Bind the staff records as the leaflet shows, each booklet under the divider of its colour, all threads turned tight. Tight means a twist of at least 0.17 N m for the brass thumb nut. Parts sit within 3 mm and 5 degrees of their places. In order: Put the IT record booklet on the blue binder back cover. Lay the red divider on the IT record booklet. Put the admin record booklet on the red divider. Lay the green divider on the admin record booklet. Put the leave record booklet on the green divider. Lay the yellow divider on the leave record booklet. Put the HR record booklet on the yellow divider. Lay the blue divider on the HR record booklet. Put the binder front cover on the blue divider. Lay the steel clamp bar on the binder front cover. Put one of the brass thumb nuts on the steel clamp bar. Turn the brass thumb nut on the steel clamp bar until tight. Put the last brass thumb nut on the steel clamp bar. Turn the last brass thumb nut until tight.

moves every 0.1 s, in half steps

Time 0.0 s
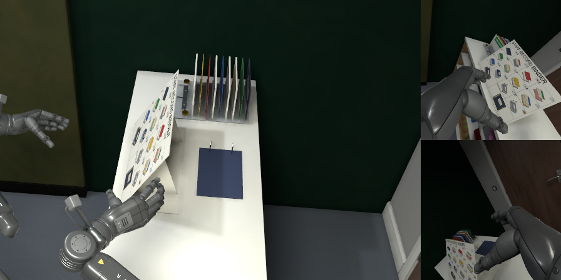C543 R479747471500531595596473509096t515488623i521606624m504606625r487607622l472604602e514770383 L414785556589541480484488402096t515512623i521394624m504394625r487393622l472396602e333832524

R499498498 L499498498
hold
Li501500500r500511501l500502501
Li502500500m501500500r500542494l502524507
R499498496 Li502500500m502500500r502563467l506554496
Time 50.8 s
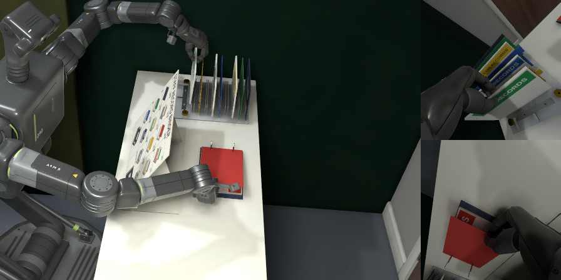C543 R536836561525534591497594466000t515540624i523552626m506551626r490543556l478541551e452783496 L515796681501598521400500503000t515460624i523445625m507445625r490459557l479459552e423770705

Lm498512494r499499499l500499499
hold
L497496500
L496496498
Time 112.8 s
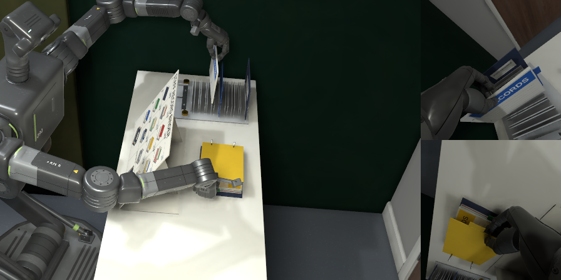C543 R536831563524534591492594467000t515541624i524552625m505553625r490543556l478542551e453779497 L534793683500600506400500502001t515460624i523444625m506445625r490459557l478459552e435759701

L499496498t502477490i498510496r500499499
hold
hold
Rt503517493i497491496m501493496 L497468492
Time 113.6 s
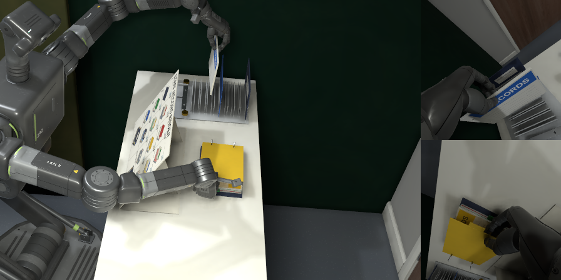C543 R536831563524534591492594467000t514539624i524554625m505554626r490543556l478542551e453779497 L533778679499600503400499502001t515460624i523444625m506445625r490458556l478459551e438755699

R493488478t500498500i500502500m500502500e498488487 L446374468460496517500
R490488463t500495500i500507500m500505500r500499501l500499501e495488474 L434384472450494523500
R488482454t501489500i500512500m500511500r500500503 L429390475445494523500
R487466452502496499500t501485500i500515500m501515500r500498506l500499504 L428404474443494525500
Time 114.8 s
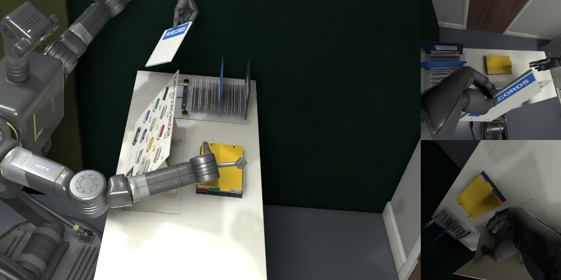C543 R524788552487507599515599495035t515522624i524571625m506572626r490540565l478539559e450768484 L496745647459551424419441504000t514460624i523445625m506445625r490457556l478459551e434753700

R447374519509456488500 L440556415493498565500
R432380523490462490500 L438558417495500564500
R421386524474466489500 L437556415497502562500
R405398533464468482500 L432556411498502561500
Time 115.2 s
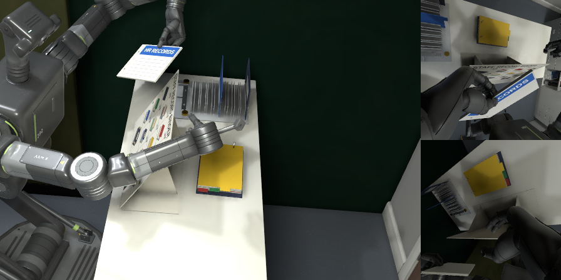C543 R511765556462512592523597497035t515522624i524571625m506572626r490540566l478539559e450755489 L484755631443527423450414507001t514461624i523445625m506445625r490457556l478459551e435756700

R395414540464470475500 L426552410497502557500e502504499
R391436551471468467500e474432485 L433538423498500544500e498504501
R395458556479468466500e478450487 L447522439499500526500t501476489m500509496
R415486553490474473500e484470489 L468510464500500513500
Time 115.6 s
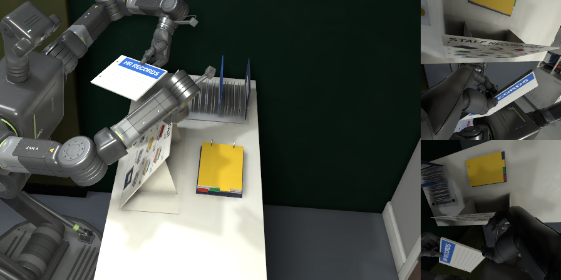C543 R491753565450539577544588484035t515522624i524571625m506572626r490540566l478539559e446741486 L472762616437509423477403508001t514461624i523445625m506445625r490457556l478459551e435756700

R441508544495484484500e495496494
R471516524e500504497
hold
hold
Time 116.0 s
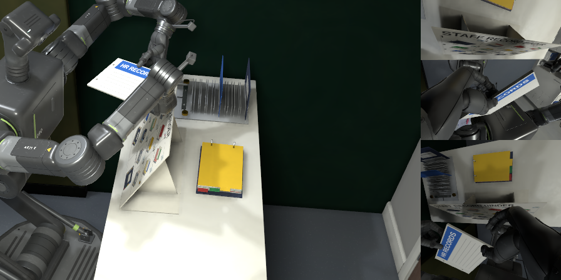C543 R483754571447544572551585485035t515522624i524571625m506572626r490540566l478539559e445741485 L470762615437507423479403508001t514461624i523445625m507445625r490457556l478459551e435757700

hold
hold
hold
hold
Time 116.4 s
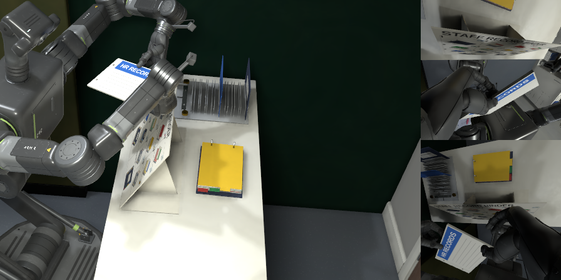C543 R483755571447544573551585486035t515522624i524571625m506572626r490540566l478539559e445741485 L470762615436507423479403508001t514461624i523445625m507445625r490457556l478459551e435757700

hold
hold
R492506503508500507500t500504500i500495500m501494500 L496500498
R486514508514498515500
R484522512520498523500t500504500i500495500m500494499
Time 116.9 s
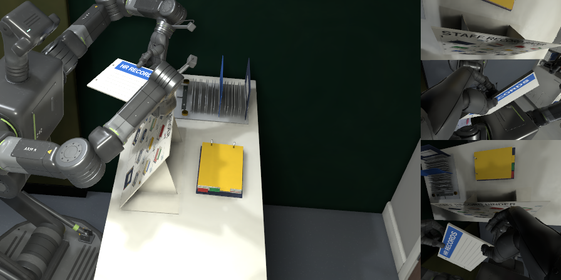C543 R482756572445539574547587489028t515525624i524568625m507567626r490540566l478539559e445743485 L470763615436507423479403508001t514461624i523445625m507445625r490457556l478459551e435757700

R482524513519498526500t500504500i500495500m500494499 L499496498
R479526516519498526500i500495500m500495500 L499496498
R476524521518498524500t500504500i500495500m500496500
R472518526514498515500t500504500i500495500m500495500
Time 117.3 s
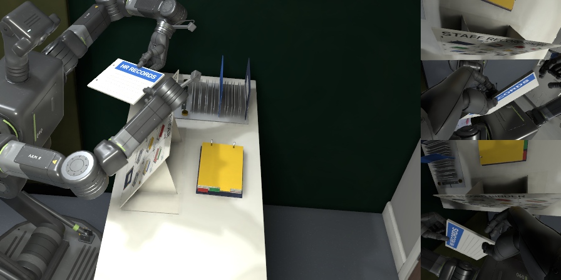C543 R479760575439520577532595501018t515529624i524562625m506561625r490540566l478539559e447753483 L470763615437507423479402508001t514461624i523445625m507445625r490457556l478459551e435757700

R469512533t500504500i500495500m500495500
R468508534t500504500i500494500m500495500
R471506531500500500500t500504500i500494500m500495500
R480504520t500504500i500494500m500495500
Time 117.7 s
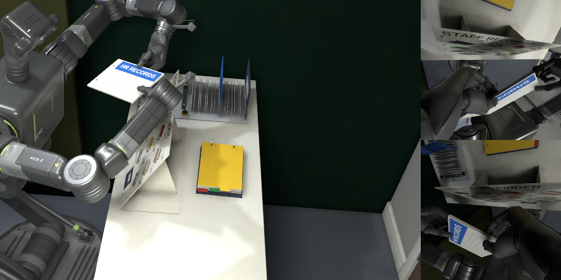C543 R473762582438516577529596504006t515534624i524555626m506555625r490540566l478539559e448755484 L470763615436507423479403508001t514461624i523445625m507445625r490457556l478459551e435757700

Rt500504500i499495500m500495500
R497498500t500503499i499497499m500498499
Rt501513496i498494497m499495497r500500498l501501498
Rt502522492i497490495m499492495r500500497
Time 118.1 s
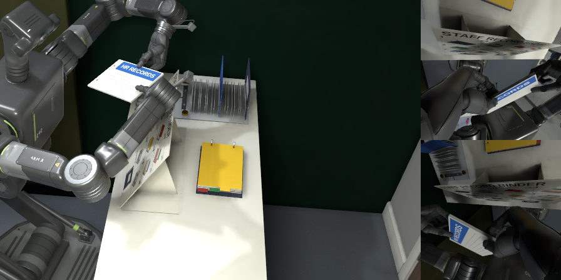C543 R473763583438515577529596504002t515534625i524551626m506552625r490540565l478539559e448755484 L470763615436507423479403508001t514461624i523445625m507445625r490457556l478459551e435757700

Rt503525490i497491495m499491495r500500497l501501497 Li499508497
Rt504527489i497489495m499490495r500500497
Rr500500497l500500498
Rt503525490m499489495r500500497l500500498
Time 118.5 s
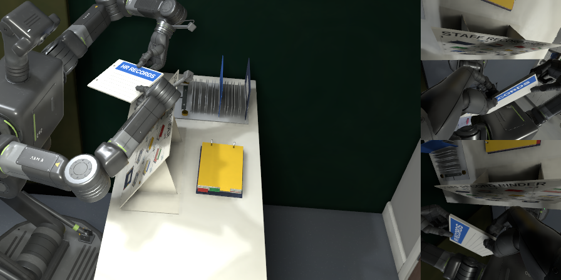C543 R473763583438516577529596504001t515536624i523552626m506552625r490540561l479540556e448755484 L470763615436507423479403508001t514461624i523445625m507445625r490457556l478459551e435757700

Ri498487494r500500497l500500498
hold
Rr500501497l500501498
Lt502481492i499506497m499507497
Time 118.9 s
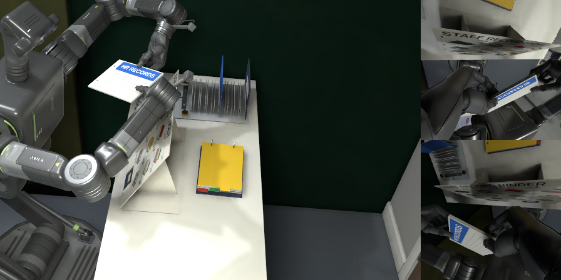C543 R473763583438516577529596504000t515536624i526551625m505551625r490540558l478540553e448755484 L470763615436507423479403508001t514461624i523445625m507445625r490457556l478459551e435757700

Lt500493498i500502499m499502499
Ri495488495r500501499l500501498 Lt500501500i500499500m500499500
Lt500501500i500499500m500499500
Lt500501500i500498500m500498500
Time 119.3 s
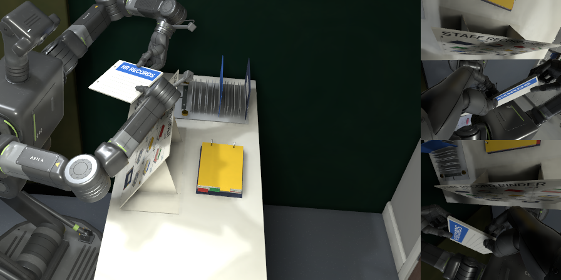C543 R473763583438516577529596504000t515536624i525551626m505552625r490542556l478542551e448755484 L470763615436507423479403508005t514463625i523444625m507443625r490457556l478459551e435757700

Rt504525490r499502499 Lt500501500i500498500
L501498502499500498500
L518494517499502496500
R499496496500502500500 L539490536500504490500i500501500
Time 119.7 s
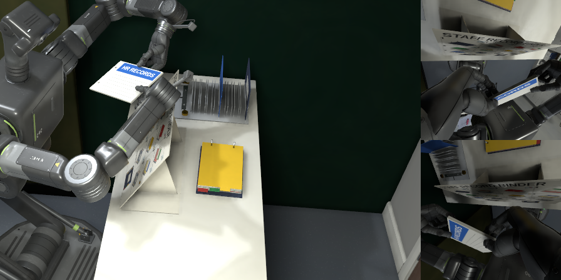C543 R472763583438516577529596504001t515536624i525551626m505552625r489543556l478542550e448755484 L471762616436507423478403509007t514464625i523442625m507441625r490457556l478459551e435757700

R506482478503506498500e490488483 L569488553499508476500m501500499
R519468458508514497500 L594488562500512463500r500501502l500501502
R545456439517528492500 L608490564500516453500t501501499i500499500m499500500r500502504
R571456432523540490500 L613494561501518447500t501501500m499500501r500501503l500502505
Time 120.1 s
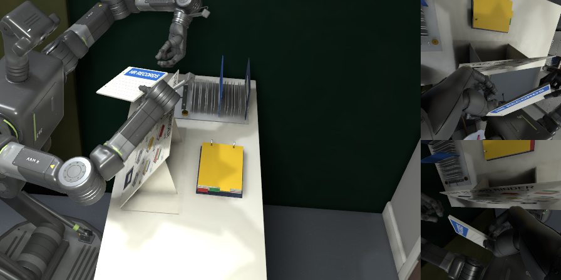C543 R475759579444515581531595505001t515535625i525551626m505551625r489543556l478542550e445754479 L485761626434518427463408511007t514464625i523443625m508442624r490458557l478459552e441752696

R594462432527550490500 L616498558503520443500i500499501r500501506
R605474440528552491500 L617500557507520442500e549466456
R609492449529554496500e482526469 L617504557514520445500r500500504l501500502e552462446
R611510455527552500500e489530478 L616506558520518450500r500500502
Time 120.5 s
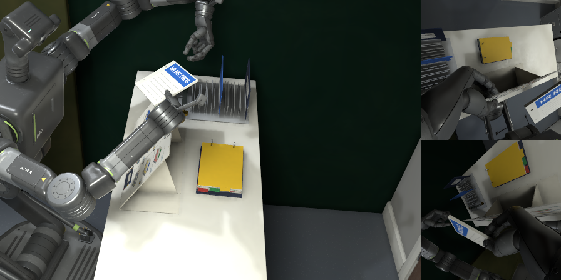C543 R498753566477499597540591510001t515535625i525551626m505551625r489543556l478542550e441758470 L511763640437547438431429516008t514465625i523442626m507441625r490459564l478461557e451746688

R610532463528552507500e497538490 L613508561531514457500r500500502l501500502
R606556471527548513500e506548501 L605514564542510466500
R594580482524542519500 L588520564551504472500l500500502
R582596489521534524500 L568526564557500475500
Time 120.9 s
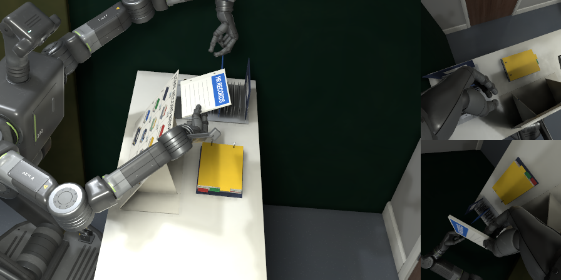C543 R518759561506484599538592512001t515535625i525551626m505551625r489543556l478542550e441766469 L530766651446570454418443509008t514465625i523442626m507441625r490459566l479461559e463740673

R568610497516526528500 L547532567556500471500
R556616501509518528500t504527489i495487494m500491495 L530536570551504465500
R540622503503510528500 L515544571542510456500
R527624503497504527500e518542541 L506552568534514452500e430528590
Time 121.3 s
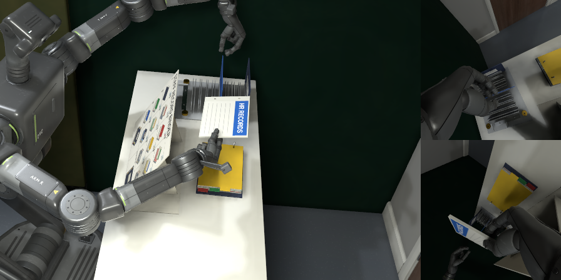C543 R533784560526480594521597515001t515535625i524551626m506551625r489543556l478542550e444777475 L540775668465593487407464492008t514465625i523442626m507442625r490459566l479461560e459740678

R515620504494498522500e517536540 L500564560527516453500e424544589
R506612505492494516500 L497576550522518456500
R500604510493494510500 L495586536515516464500
R500592513495496506500 L493584525510512473500
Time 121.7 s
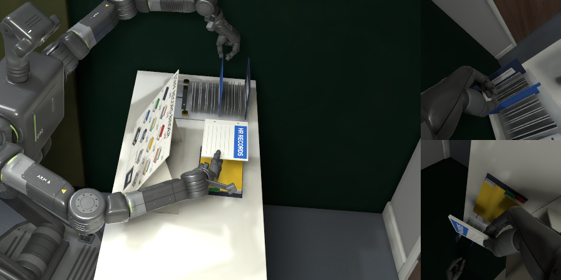C543 R536807561526487596509599511001t515535625i523551626m507551625r489543556l478542550e447785483 L542790679492600504400492500008t514465625i523442626m507442625r490459566l479461560e445750693

R498578514496498505500 L494576515505508484500
R497562512 L495564506
R498536507 L496538501
hold
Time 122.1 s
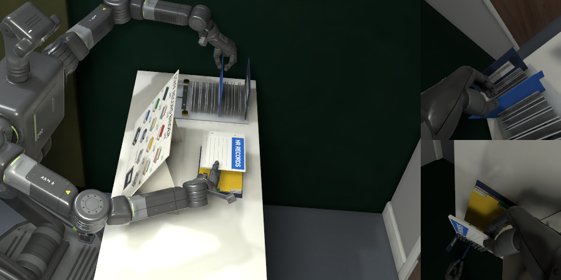C543 R535821564525490596506599509001t515535625i523551626m507551625r489543556l478542550e448791487 L541803681500600507400499503008t514465625i523442626m507442625r490459566l479461560e441757697

hold
hold
R497496500
hold
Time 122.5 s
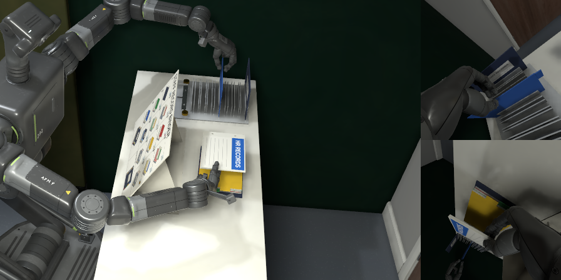C543 R536821564525490596506599509001t515535625i523551626m507551625r489543556l478542550e448791488 L541803681500600507400499503008t514465625i523442626m507442625r490459566l479461560e441757697

R497498500 L499498498502500499500
R497510502497500500500 L500508503
R496520505494500502500i497488495m499491496 L502518506500498497500
R498518507 L500524507
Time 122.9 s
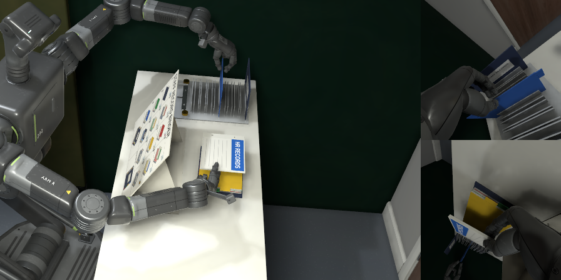C543 R536823564525492596506600507001t515535625i523551626m507551625r489543556l478542550e448792488 L542805682500600507400500503008t514465625i523442626m507442625r490459566l479461560e441758697

R498506504498502501500 L500522503
hold
hold
L496496498
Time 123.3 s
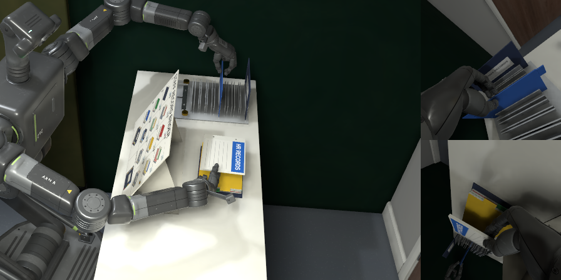C543 R536824565526493596505600506001t515535625i524551626m507551625r489543556l478542550e448792489 L542808682501600507400501502008t514465625i523442626m507442625r490459566l479461560e441759698

hold
hold
R497498500500498500500
hold
R496498498499496498500
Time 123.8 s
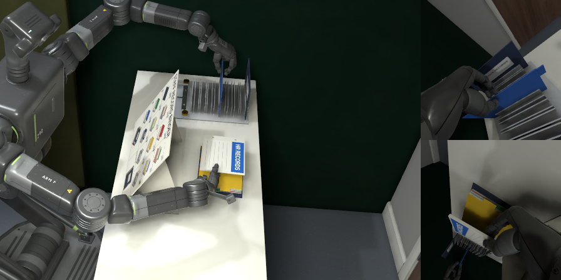C543 R536825565525494597505600505001t515535625i524551626m507551625r489543556l478542550e448792489 L542808682501600507400501502008t514465625i523442626m507442625r490459566l479461560e441759698

R496500498
R498502497
R499502498
R499502498
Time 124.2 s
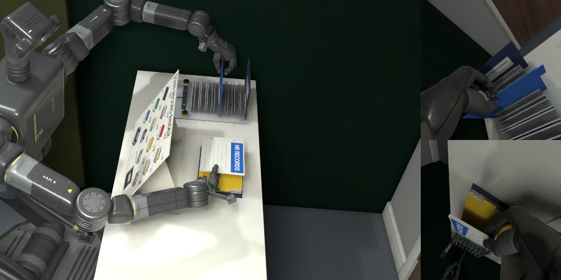C543 R535825565524494597505600505001t515535625i524551626m507551625r489543556l478542550e448792490 L542808682501600507400501502008t514465625i523442626m507442625r490459566l479461560e441759698

R499500498
hold
R496498495
R493498498
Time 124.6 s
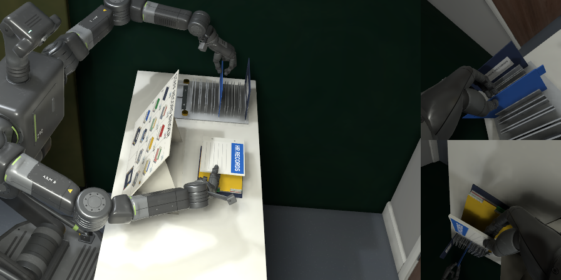C543 R536826565524494597505600505001t515535625i524551626m507551625r489543556l478542550e448792490 L542808682501600507400501502008t514465625i523442626m507442625r490459566l479461560e441759698

hold
R494498502
R498498504
R500498503
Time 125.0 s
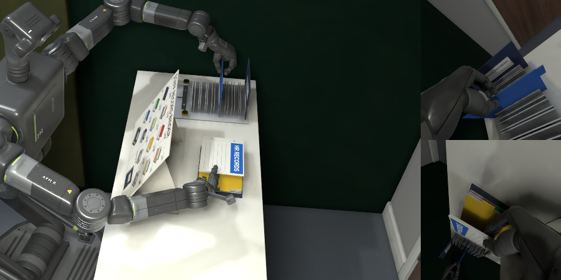C543 R535826565524494597505600505001t515535625i524552626m507551625r489543556l478542550e448792489 L542808682501600507400501502008t514465625i523442626m507442625r490459566l479461560e441759698

R503498500
R500498497500500500500
R498498497498500501500
R496498498
